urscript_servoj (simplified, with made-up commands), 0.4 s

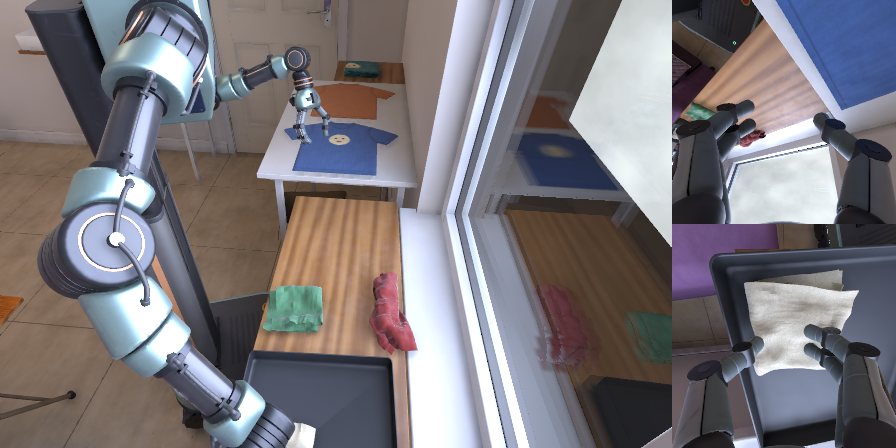R joints -46 64 65 100 -47 -115, 121 -635 59, -4 16 -99, 32 94 13, 44, tips 0 -31 146, 12 30 147, -12 30 147. L joints -8 23 124 44 -99 -131, 388 216 242, 14 -37 -92, 87 49 -7, 65, tips 0 42 145, 12 -40 146, -12 -40 146. Torso joints 826. Base. Camera 176 -884 846, 19 73 -66, 97 -24 1
right: servoj([-0.7965, 1.1159, 1.1331, 1.7428, -0.8137, -1.9997])
right: rq_move(165)
right: set_thumb([0.000, -0.031, 0.146])
right: set_index([0.012, 0.030, 0.147])
right: set_middle([-0.012, 0.030, 0.147])
left: servoj([-0.1362, 0.3968, 2.1573, 0.7680, -1.7291, -2.2834])
left: rq_move(124)
left: set_thumb([0.000, 0.042, 0.145])
left: set_index([0.012, -0.040, 0.146])
left: set_middle([-0.012, -0.040, 0.146])
set_torso([0.826])
set_base([0.000, 0.000, 0.0000])

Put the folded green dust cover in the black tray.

right: servoj([-0.9787, 1.2849, 1.2795, 1.8349, -0.7263, -1.8702])
right: rq_move(166)
right: set_thumb([0.000, -0.032, 0.146])
right: set_index([0.012, 0.031, 0.147])
set_base([0.000, 0.000, -0.0001])
